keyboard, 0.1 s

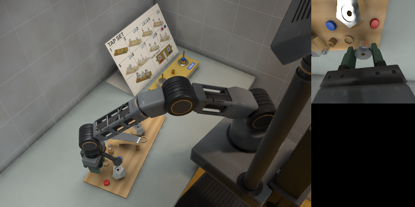R -228 1023 570, 0 100 0, -24 0 -97, 43. Base. Camera 1938, 0 76 65, 100 0 0

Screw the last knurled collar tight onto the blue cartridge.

> d12 r12 w21 q4 x9
